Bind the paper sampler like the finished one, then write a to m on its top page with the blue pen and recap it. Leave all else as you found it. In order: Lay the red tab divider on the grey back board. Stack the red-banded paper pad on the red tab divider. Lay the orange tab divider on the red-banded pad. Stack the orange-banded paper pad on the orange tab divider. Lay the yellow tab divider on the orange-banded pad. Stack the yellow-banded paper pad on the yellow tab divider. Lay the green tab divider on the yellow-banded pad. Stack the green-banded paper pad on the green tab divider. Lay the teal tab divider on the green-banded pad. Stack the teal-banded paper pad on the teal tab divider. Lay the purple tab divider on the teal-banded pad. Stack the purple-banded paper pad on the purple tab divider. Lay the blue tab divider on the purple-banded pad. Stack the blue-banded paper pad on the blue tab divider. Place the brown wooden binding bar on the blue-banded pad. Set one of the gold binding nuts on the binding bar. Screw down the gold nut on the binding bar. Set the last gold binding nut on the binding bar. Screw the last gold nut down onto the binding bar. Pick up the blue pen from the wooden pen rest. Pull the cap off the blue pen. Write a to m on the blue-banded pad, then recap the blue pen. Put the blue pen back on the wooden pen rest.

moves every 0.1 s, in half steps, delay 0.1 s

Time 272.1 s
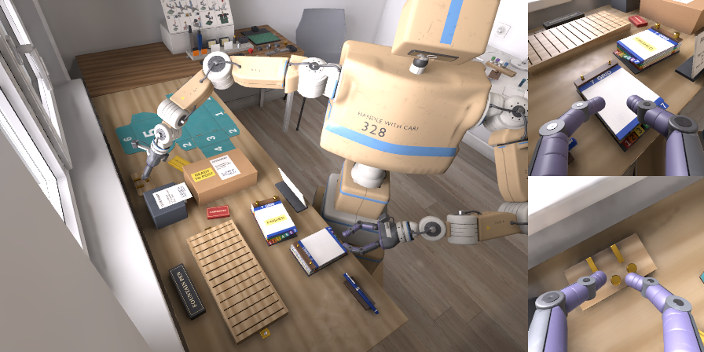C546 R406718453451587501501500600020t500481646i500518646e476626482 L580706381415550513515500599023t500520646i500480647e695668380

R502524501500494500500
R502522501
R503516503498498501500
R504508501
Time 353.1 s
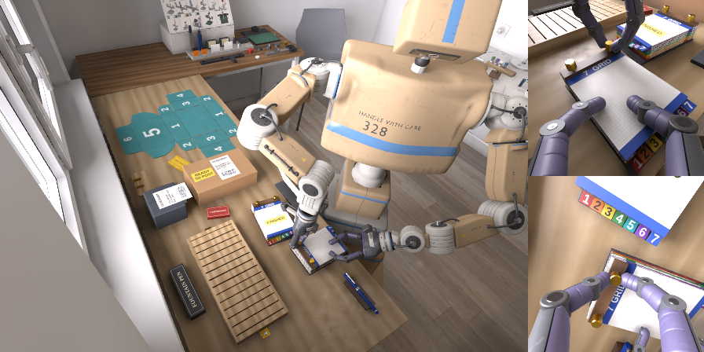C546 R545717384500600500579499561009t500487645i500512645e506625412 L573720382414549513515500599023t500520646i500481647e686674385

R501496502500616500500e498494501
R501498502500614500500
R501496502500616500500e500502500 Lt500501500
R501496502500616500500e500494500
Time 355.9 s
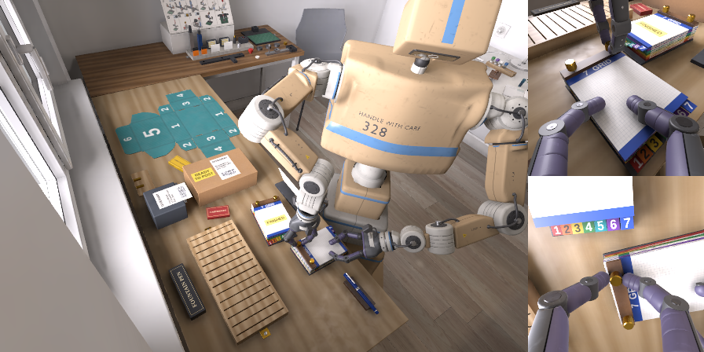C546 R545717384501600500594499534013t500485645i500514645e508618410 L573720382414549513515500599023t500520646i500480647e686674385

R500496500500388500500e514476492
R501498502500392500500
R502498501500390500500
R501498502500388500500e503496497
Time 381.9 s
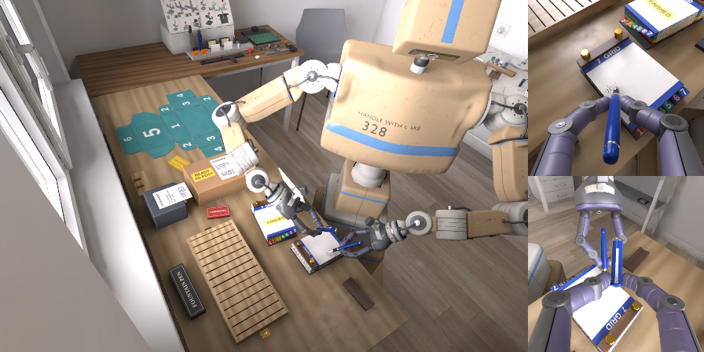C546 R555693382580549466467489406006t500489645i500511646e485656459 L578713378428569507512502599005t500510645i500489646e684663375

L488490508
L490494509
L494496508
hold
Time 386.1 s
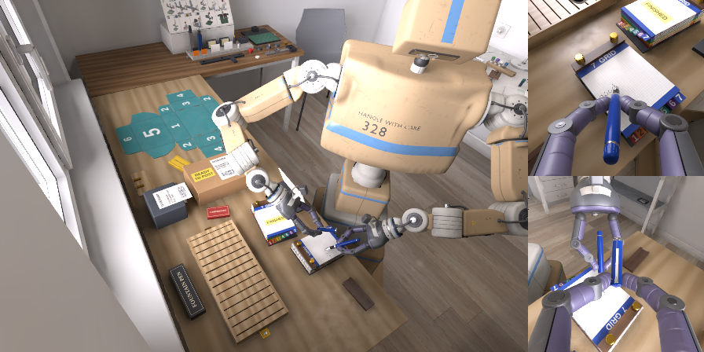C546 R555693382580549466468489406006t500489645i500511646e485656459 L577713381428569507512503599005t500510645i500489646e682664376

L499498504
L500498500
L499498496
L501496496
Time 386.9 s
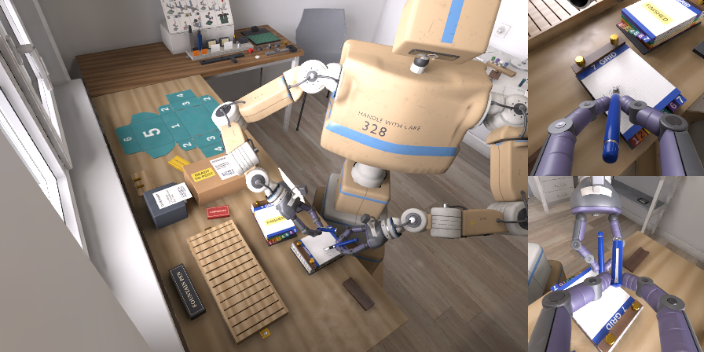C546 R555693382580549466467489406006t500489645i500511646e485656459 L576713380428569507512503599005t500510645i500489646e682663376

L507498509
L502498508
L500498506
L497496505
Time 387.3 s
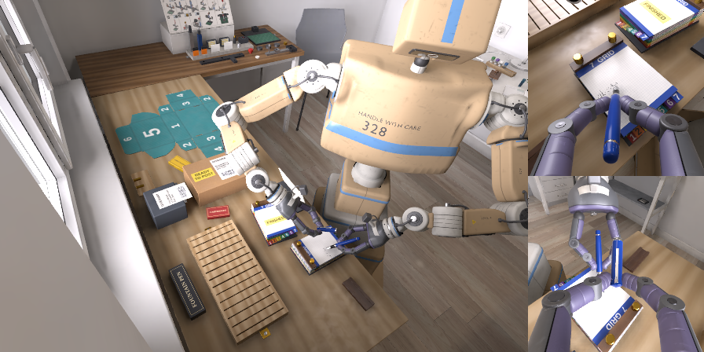C546 R555693382580549466467489406006t500489645i500511646e485656459 L577713381428569507512503599005t500510645i500489646e683664376

L497494503
L490490503
L485488504
L483492505
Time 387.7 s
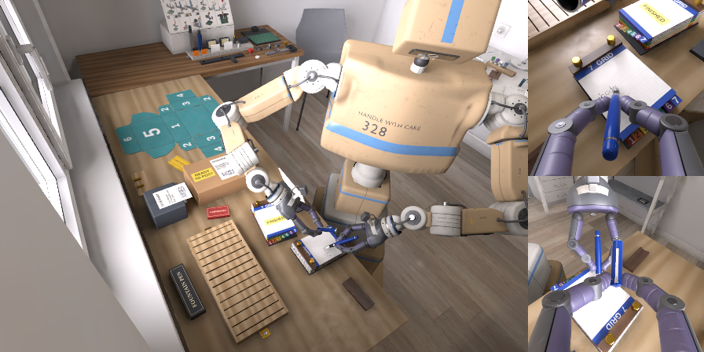C546 R555693382580549466467489406006t500489645i500511646e485656459 L576712382428569507512502599005t500510645i500489646e681664376

L485496504
L490498503
hold
hold
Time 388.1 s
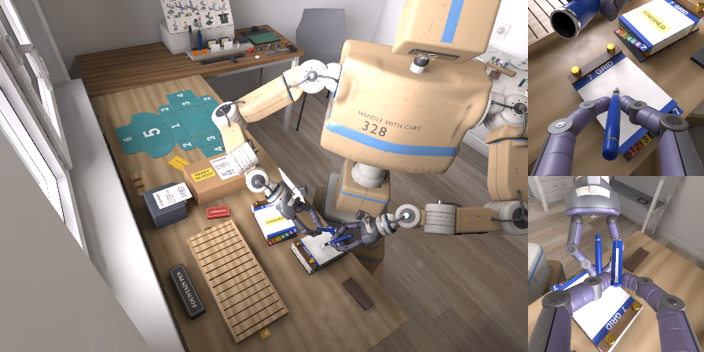C546 R555693382580549466467489406006t500489645i500511646e485656459 L572712382428569507512502599005t500510645i500489646e678663376

hold
L505498503
L507502502
L511504501
L512506499
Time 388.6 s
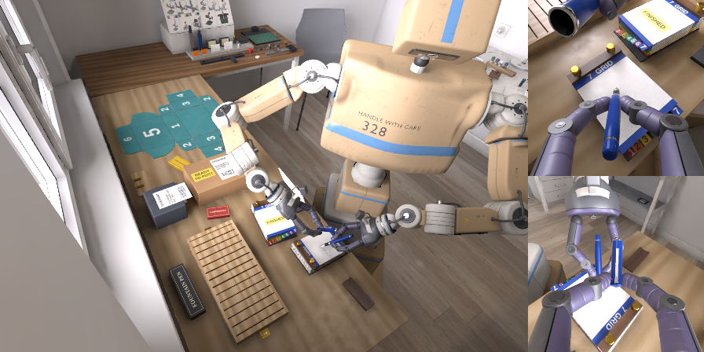C546 R555693382580549466468489406006t500489645i500511646e485656459 L572712383428569507512503599005t500510645i500489646e678664376

L508502498
L503498497
L504496499498500501500t500474486i500541470
L509496504
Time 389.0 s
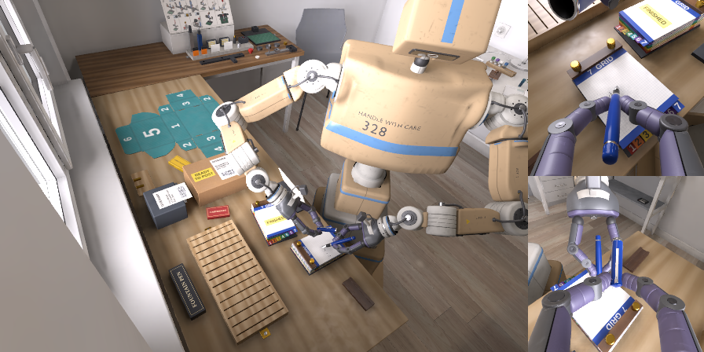C546 R555693382580549466468489406006t500489645i500511646e485656459 L574713382428569507512502599005t500510645i500489646e679664376

L514498506
L515498508
L510498507
hold
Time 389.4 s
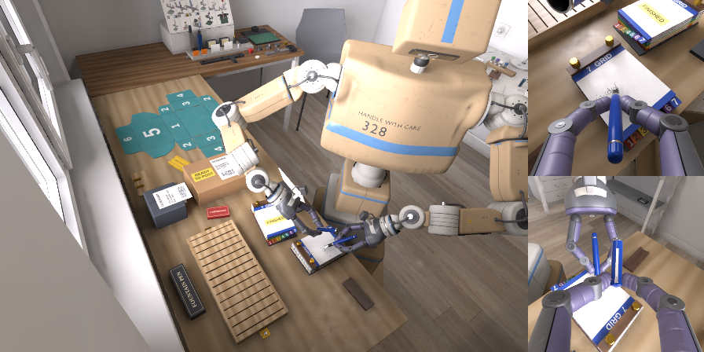C546 R555693382580549466467489406006t500489645i500511646e485656459 L576713383428569506512503599005t500511646i500489646e682665377

L497492503
L490488501
L489490497
L494494493t500473484i500540471
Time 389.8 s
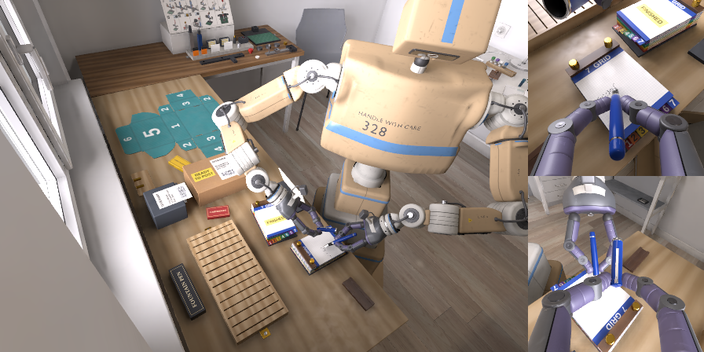C546 R555693382580549466467489406006t500489645i500511646e485656459 L575712383428569506512503599005t500511646i500489646e681664376

L503502495
L512506499
L511504501
L503500503
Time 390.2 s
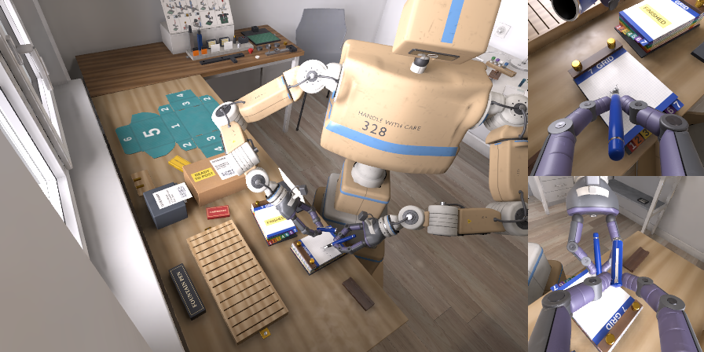C546 R555693382580549466467489406006t500489645i500511646e485656459 L575713382428569506512503599005t500511646i500489646e681664376

L500498506
L498498507
L495494505
L493490504
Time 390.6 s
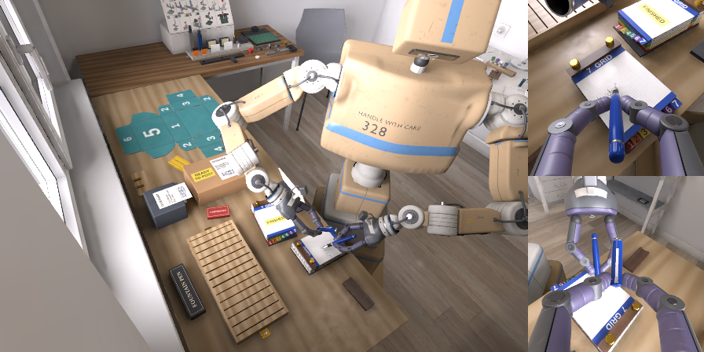C546 R555693382580549466467489406006t500489645i500511646e485656459 L575713383428569506512503599005t500511646i500489646e680665377

L492488508
L493492512
L501498512
L510506507
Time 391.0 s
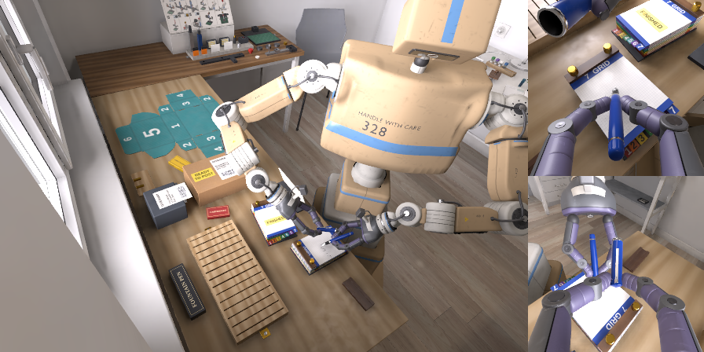C546 R555693382580549466467489406006t500489645i500511646e485656459 L573711384428569506512503599005t500511646i500489646e678665377

L511506501
L508502498
L503500497
L501498496
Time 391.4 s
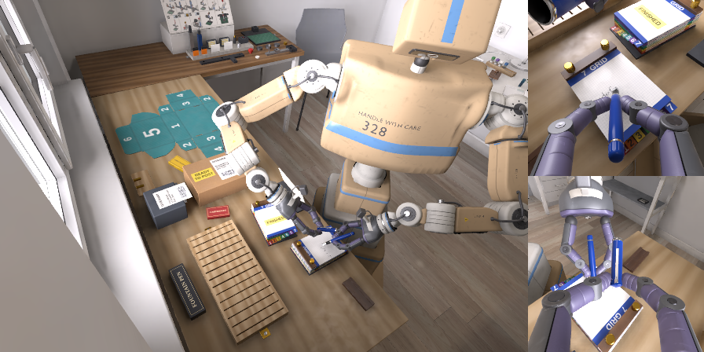C546 R555693382580549466468489406006t500489645i500511646e485656459 L574713385428569506512503599005t500511646i500489646e680665377

L503496497
L508496500
L509498504
L508498506e505496495
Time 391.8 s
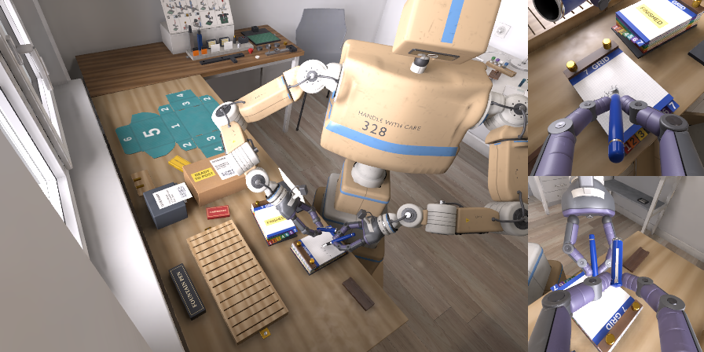C546 R555693382580549466467489406006t500489645i500511646e485656459 L575713384428569506512503599005t500511646i500489646e681665377

L506498507
L502496506
L497496505
L495498504
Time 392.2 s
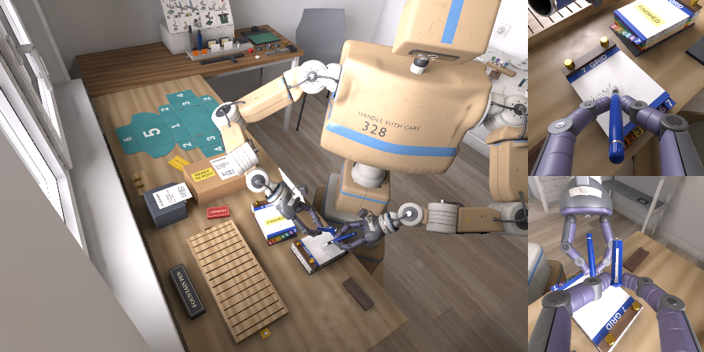C546 R555693382580549466468489406006t500489645i500511646e485656459 L575713385428569506512503599005t500511646i500489646e681665377

L494498500
L495498497
hold
hold
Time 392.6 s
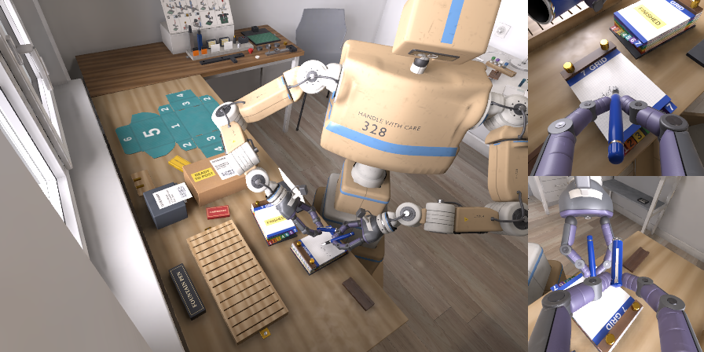C546 R555693382580549466467489406006t500489645i500511646e485656459 L574713385428569506512503599005t500511646i500489646e680665377

L505496503
L510496506
L512498507
L512498507
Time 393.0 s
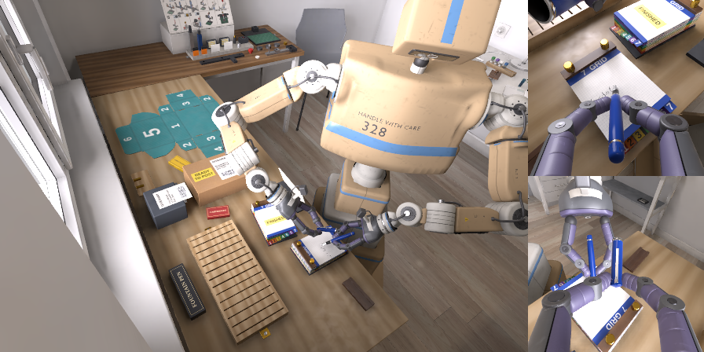C546 R555693382580549466467489406006t500489645i500511646e485656459 L574713385428569506512503599005t500511646i500489646e680665377

L511498503
L508498500
L503498497
L503498495
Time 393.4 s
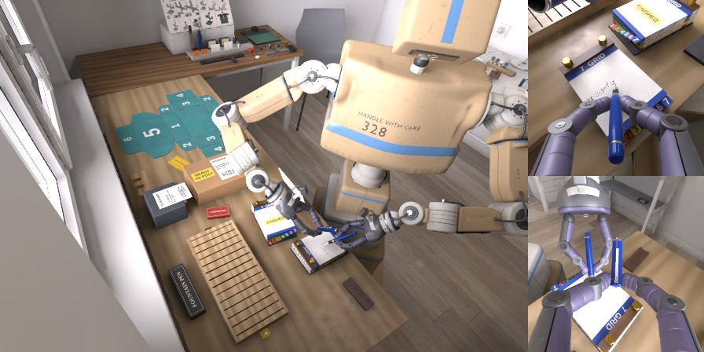C546 R555693382580549466468489406006t500489645i500511646e485656459 L576713385428569506512503599005t500511646i500489646e682665377

L498494499
L494490502
L488488503
L482490503
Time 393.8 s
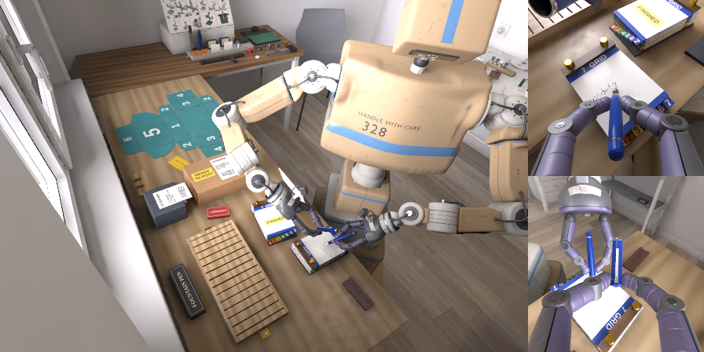C546 R555693382580549466467489406006t500489645i500511646e485656459 L575712385428569506512503599005t500511646i500489646e681665377

L480494502
L482498501
L492498500
hold
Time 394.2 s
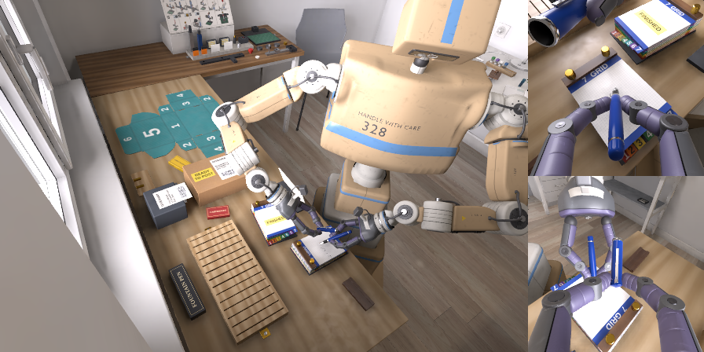C546 R555693382580549466467489406006t500489645i500511646e485656459 L571712385428569506512503599005t500511646i500489646e677664377

hold
hold
L503500503
L505502505
L509504504
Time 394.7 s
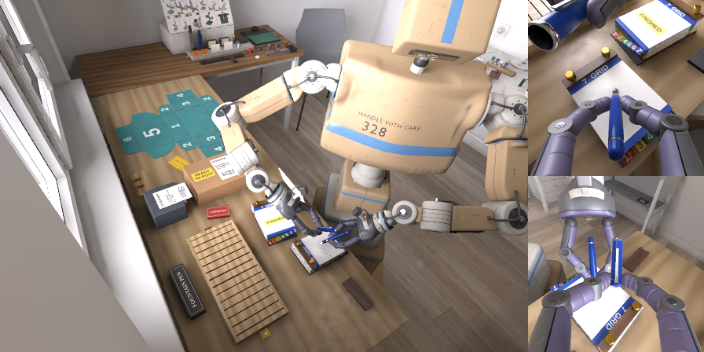C546 R555693382580549466468489406006t500489645i500511646e485656459 L571712385428569506512503599005t500511646i500489646e677665377

L511506501
L509502504i500540472
L508496506
L512496507
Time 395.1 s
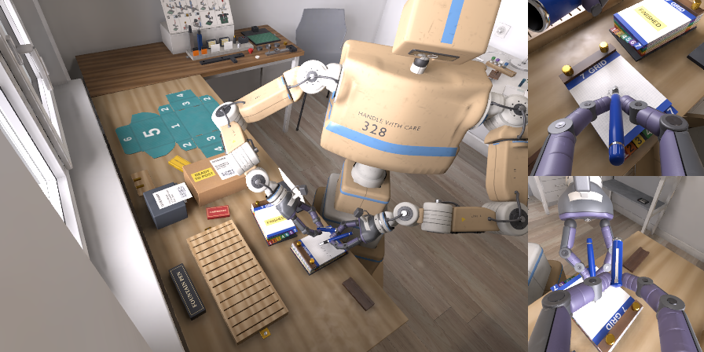C546 R555693382580549466468489406006t500489645i500511646e485656459 L572713386428569506512503599005t500511646i500489646e678666377

L515498508
L512498505
L505498503502502499500
hold
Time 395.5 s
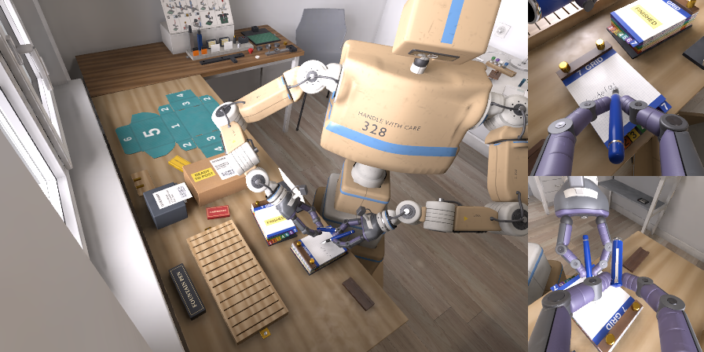C546 R555693382580549466468489406006t500489645i500511646e485656459 L575713387428569507512503599005t500511646i500489646e680666377

L498498501500500500500
L495498497
L493498498
L494496502
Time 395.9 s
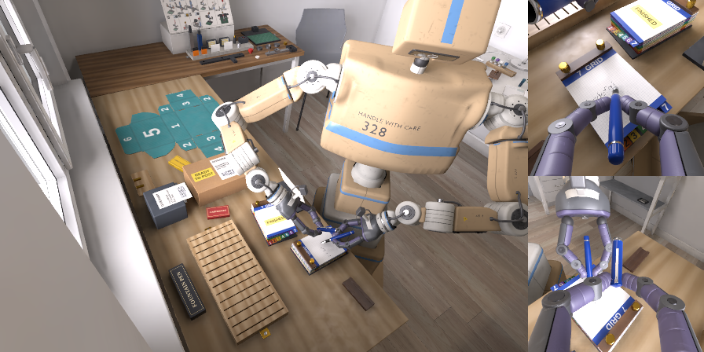C546 R555693382580549466467489406006t500489645i500511646e485656459 L574713386428569507512503599005t500511646i500489646e679666377

L499496504
L502498508
L507498509
L508498508
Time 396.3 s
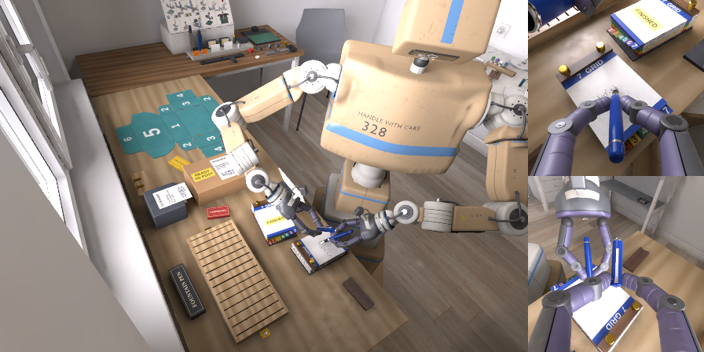C546 R555693382580549466467489406006t500489645i500511646e485656459 L573713387428569507512503599005t500511646i500489646e678666377

L510498506
L503494503
L494490502
L486490502
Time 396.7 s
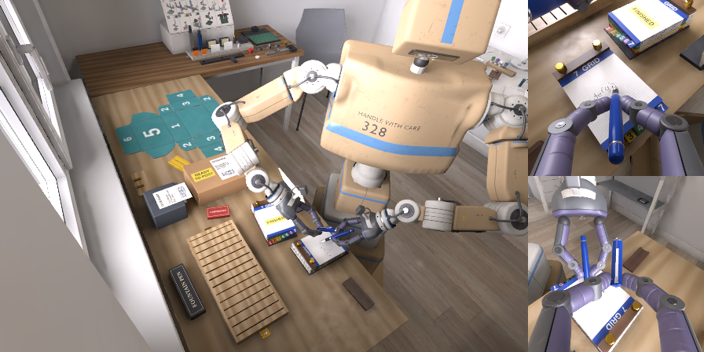C546 R555693382580549466468489406006t500489645i500511646e485656459 L574713388428569507512503599005t500511646i500489646e679666378

L486490502
L494496502
L504506499e503496497
L508506500
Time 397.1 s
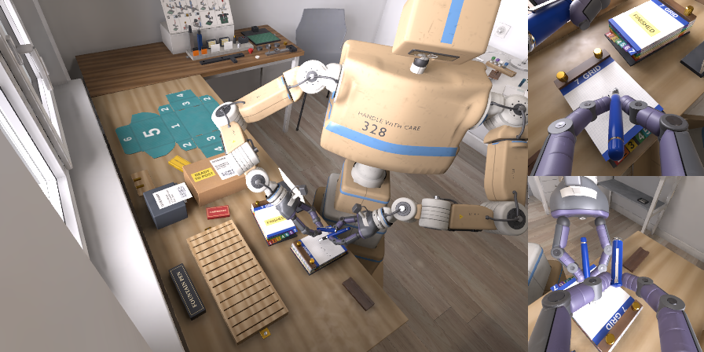C546 R555693382580549466467489406006t500489645i500511646e485656459 L571712388428569507512503599005t500511646i500489646e677666377

L508502500
L509500504
L510498507
L510496506
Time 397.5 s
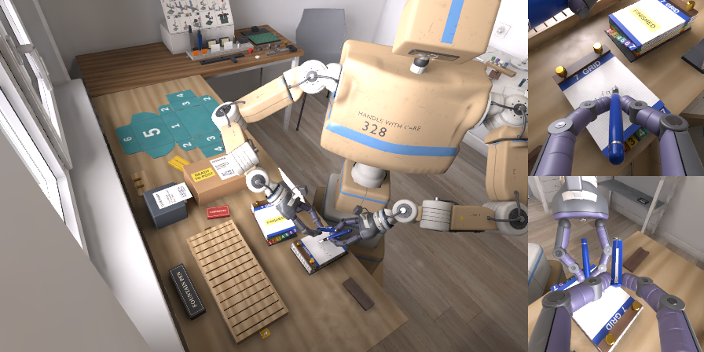C546 R555693382580549466468489406006t500489645i500511646e485656459 L572713388428569507512503599005t500511646i500489646e678666377

L505496505
L497492503
L488488501
L484490496
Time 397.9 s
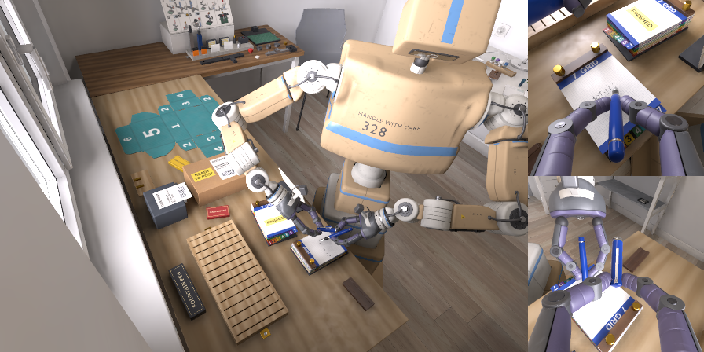C546 R555693382580549466467489406006t500489645i500511646e485656459 L573712389428569507512503599005t500511646i500489646e678666377

L488494495
L499502496
L508506498
L510506499
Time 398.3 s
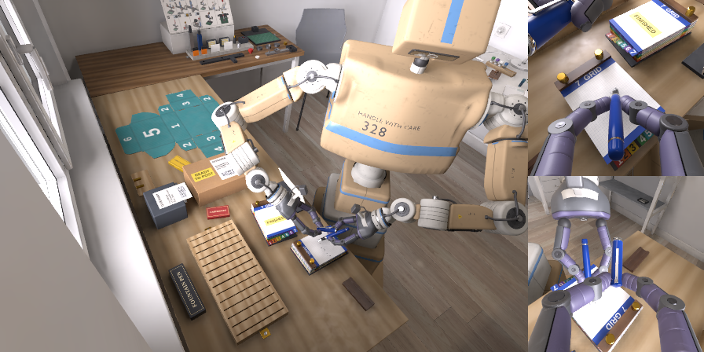C546 R555693382580549466467489406006t500489645i500511646e485656459 L570712388428569507512503599005t500511646i500489646e676665377

L509500502
L502496501
L495492504
L491488507
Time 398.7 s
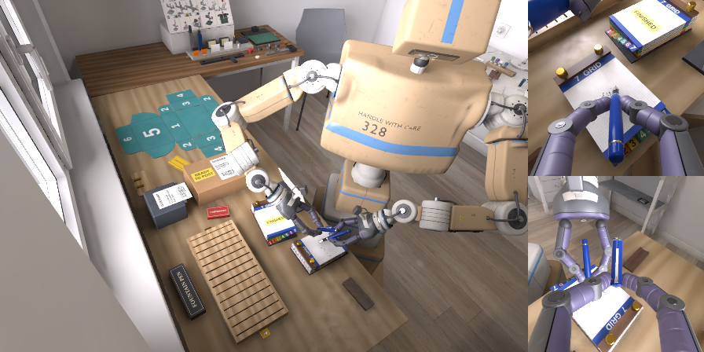C546 R555693382580549466468489406006t500489645i500511646e485656459 L571713387428569507512503599005t500511646i500489646e677665377

L493490510t500472484i500539473
L501498510
L510504507
L513506503
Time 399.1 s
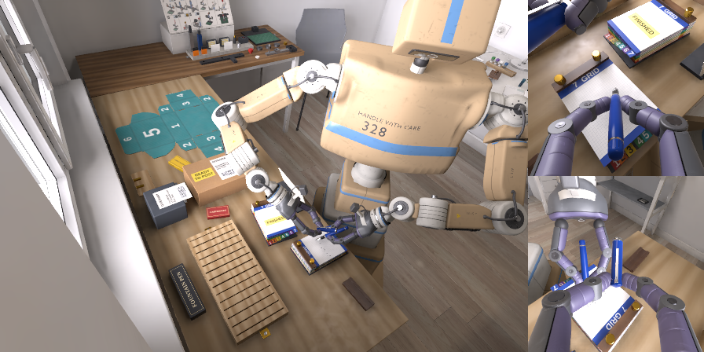C546 R555693382580549466467489406006t500489645i500511646e485656459 L570712389428569507512503599005t500511646i500489646e676666378

L509504502
L507500504
L510496507
L512496507
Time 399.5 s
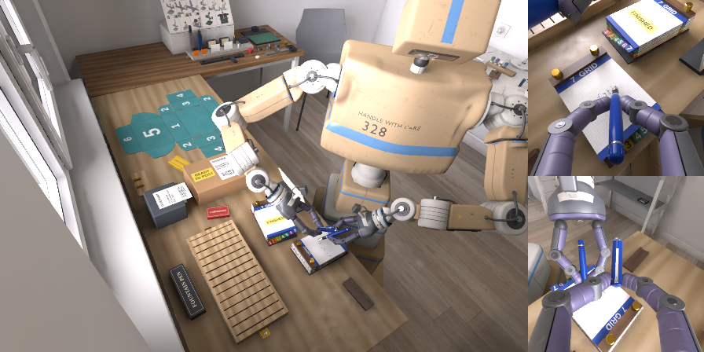C546 R555693382580549466468489406006t500489645i500511646e485656459 L572713390428569507512503599005t500511646i500489646e678666378

L512498505
L511498501
hold
L502496499
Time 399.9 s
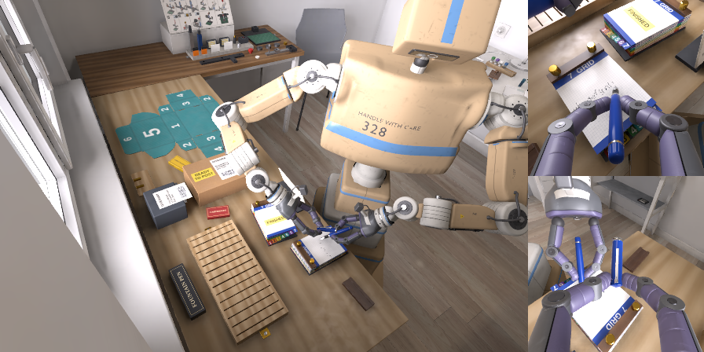C546 R555693382580549466468489406006t500489645i500511646e485656459 L574713390428569507512503599005t500511646i500489646e679667378

L498494501
L490490501
L484488500
L482492497
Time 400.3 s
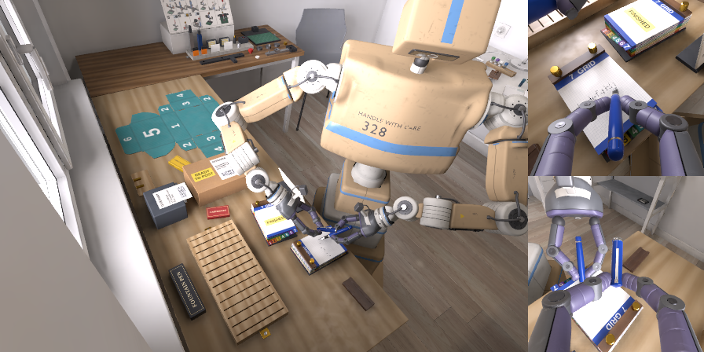C546 R555693382580549466467489406006t500489645i500511646e485656459 L573712390428569507512503599005t500511646i500489646e678666378

L486498494
L496502495
L506504498
L511504501
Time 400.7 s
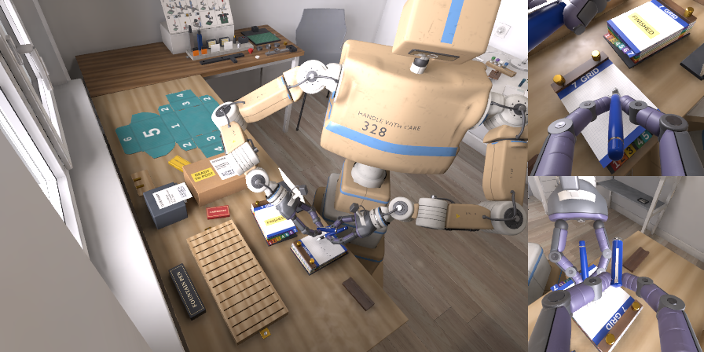C546 R555693382580549466467489406006t500489645i500511646e485656459 L570712389428569507512503599005t500511646i500489646e675666378

L509502502
L501496502
L495490504
L491490505
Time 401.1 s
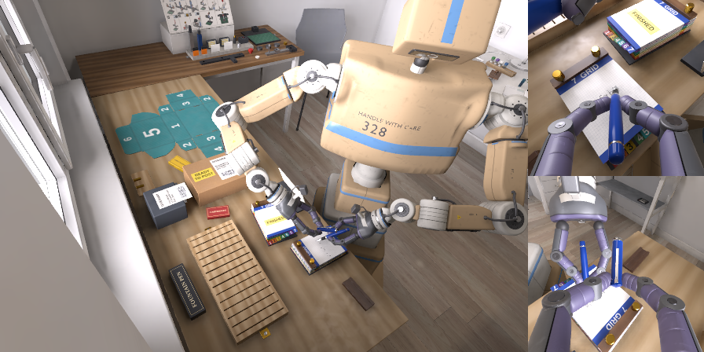C546 R555693382580549466468489406006t500489645i500511646e485656459 L570712389428569507512503599005t500511646i500489646e676666378

L489492505
hold
hold
L502496501
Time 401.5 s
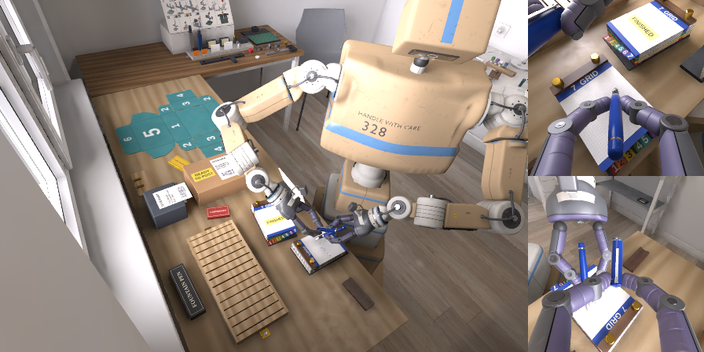C546 R555693382580549466467489406006t500489645i500511646e485656459 L568712389428569507512503599005t500511646i500489646e674666378

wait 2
L504498501
L506500500
L510504499
L511506501
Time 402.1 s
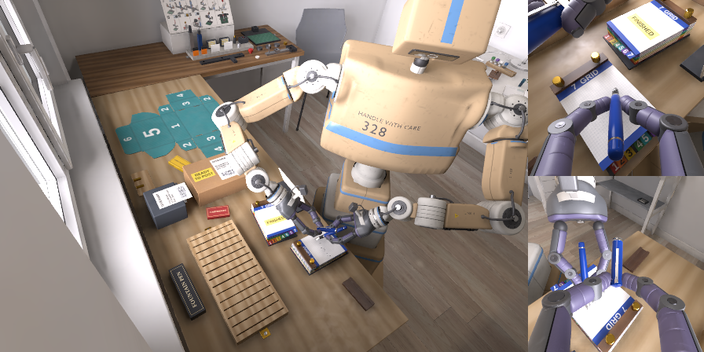C546 R555693382580549466467489406006t500489645i500511646e485656459 L569712389428569507512503599005t500511646i500489646e675666378

L509502504e508498498
L507498504e505496496
L512498505e508500498
L515498508e512502499
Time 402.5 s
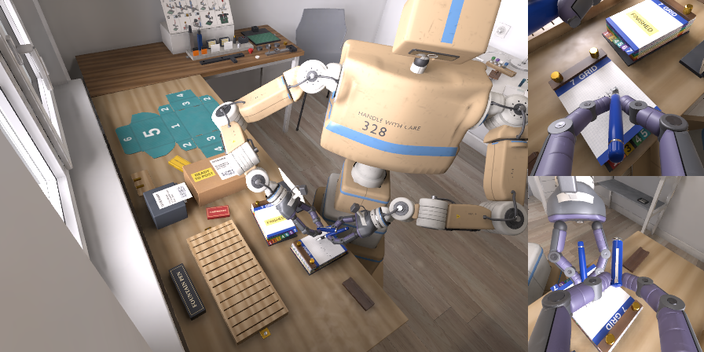C546 R555693382580549466467489406006t500489645i500511646e485656459 L571713390428569507512503599005t500511646i500489646e676666378

L512498507
hold
L497492503
L488488503
